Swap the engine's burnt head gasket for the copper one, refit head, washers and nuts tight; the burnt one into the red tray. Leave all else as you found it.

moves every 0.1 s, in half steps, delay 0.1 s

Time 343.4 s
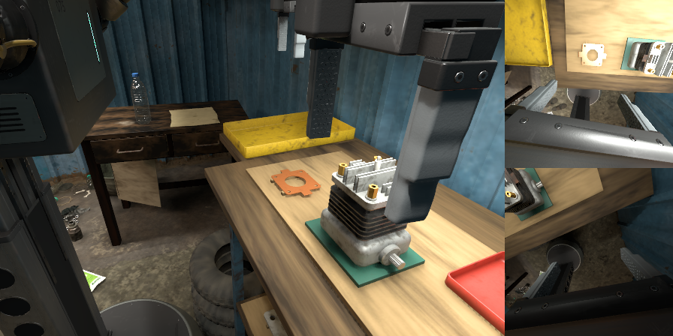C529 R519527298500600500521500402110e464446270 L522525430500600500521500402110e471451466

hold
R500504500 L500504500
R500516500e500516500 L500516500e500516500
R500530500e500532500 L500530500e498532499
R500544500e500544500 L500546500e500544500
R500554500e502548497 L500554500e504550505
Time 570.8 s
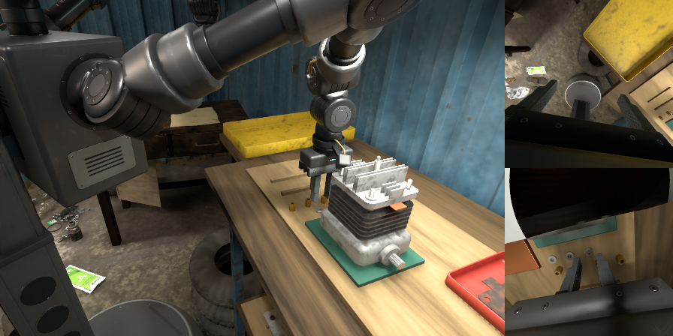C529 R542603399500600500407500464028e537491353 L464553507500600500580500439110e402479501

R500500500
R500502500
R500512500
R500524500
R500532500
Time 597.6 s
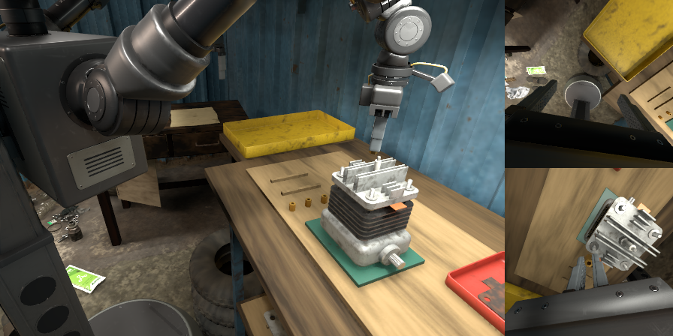C529 R564565386500600501461500408013e522473343 L464553506500600500580500439110e402479501

R503500492498502499500
hold
hold
hold
R501504498
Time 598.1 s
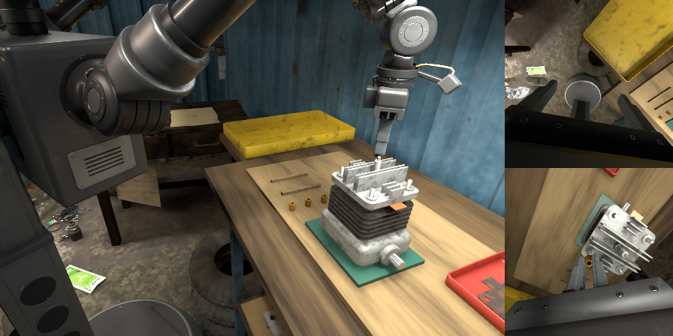C529 R565565384500600500460500408013e522473341 L464553507500600500580500439110e402479500

R501510498
R501516498
R500518500
R498516499
R498514499500506500500
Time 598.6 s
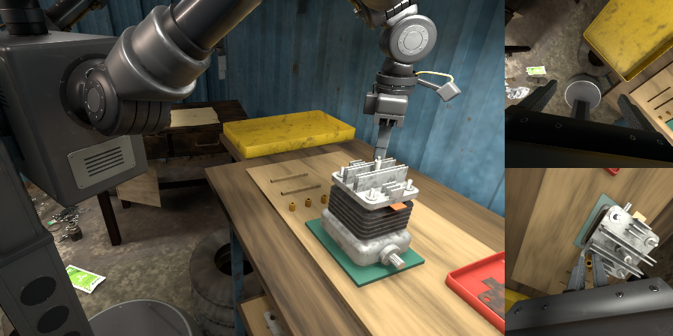C529 R565568384500600500460500408013e523474341 L464553507500600500580500439110e402479500

R500508500500544500500
R500502500500586500500
R500502500500608500500
R500502500500614500500e512524484
R500502500500614500500
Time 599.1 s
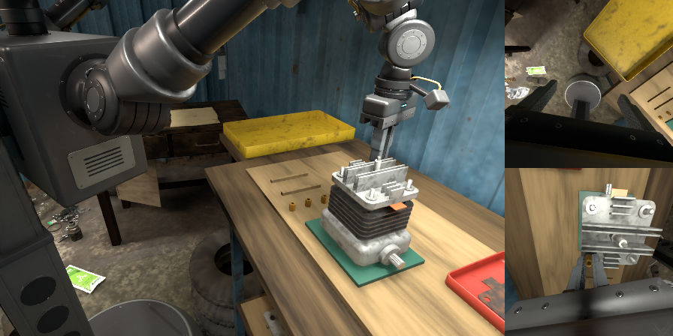C529 R565569384500600500415500447013e525477339 L464553507500600500580500439110e402479500

R500502500500612500500
R500502500500614500500
R500502500500614500500
R502502501500612500500
R502502501500612500500e502504497
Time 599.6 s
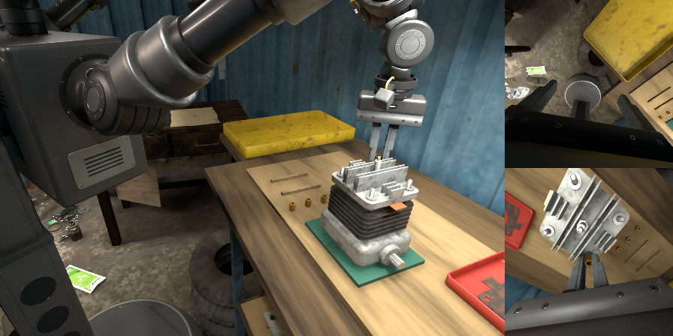C529 R564569384500600500410500543013e527482336 L464553507500600500580500439110e402479500

R502502501500614500500
R502502501500614500500e503504499
R502502501500614500500e497496501
R503502499500612500500
R503502499500614500500
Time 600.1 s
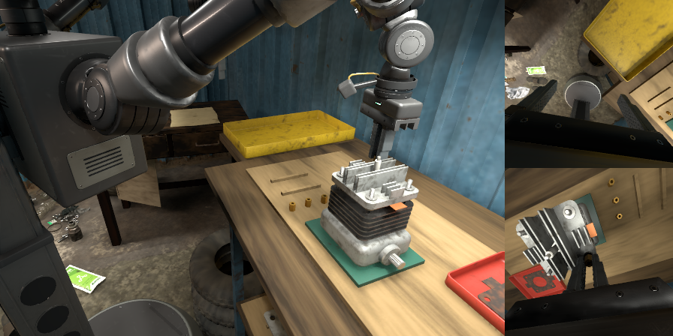C529 R564569384500600500488500599013e528483336 L464553507500600500579500439110e402479501

R503502499500614500500e499498502
R503502499500616500500
R503502499498614499500
R501502498498612499500e499496502
R501502498500614500500
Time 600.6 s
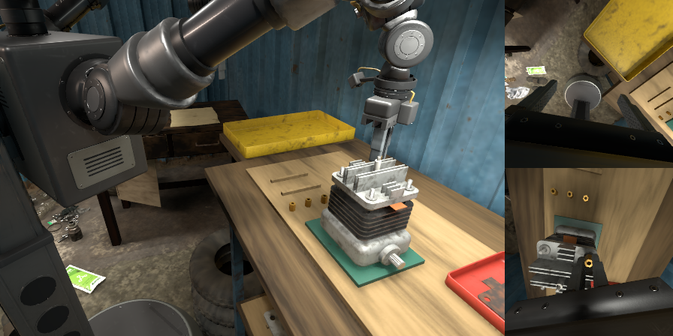C529 R564569384500600500577500563013e528484336 L464553507500600500580500439110e402479500

R501502498500614500500e500500500
R501502498500612500500e498496503
R501502498500614500500
R501502498500614500500e503504499
R499502497500612500500e499498502
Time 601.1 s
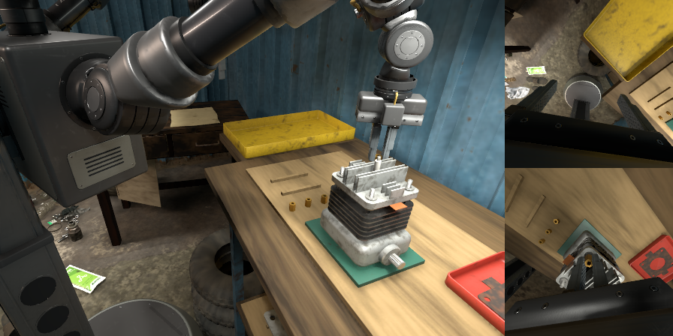C529 R565569384500600500595500468013e528483336 L464553507500600500580500439110e402479501

R499502497500606500500
R499502497500570500500
hold
hold
R499502497500500500500
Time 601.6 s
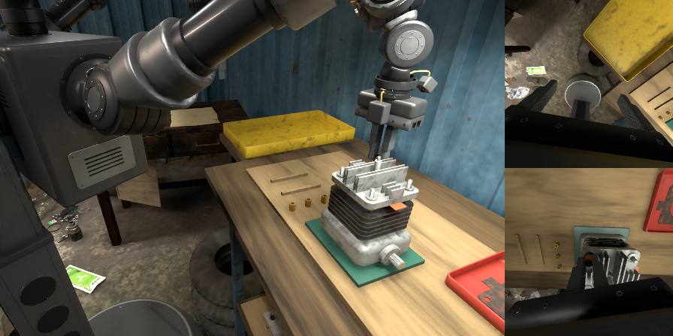C529 R565569384500600500559500419013e528484335 L464553507500600500580500439110e402479500

hold
R499502497499500502510
R499502497499500502506
hold
R498502499500498500500
R500492500
R500474500e488478504
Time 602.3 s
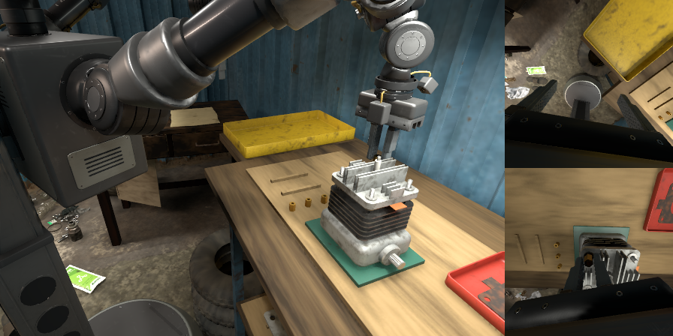C529 R565570384500600500559500419019e528484336 L464553507500600500580500439110e402479500

R500466500500476500500e480466509
R498478499500434500500e482468510
R498492499500400500500
R500498500500388500500
R500500500500386500500
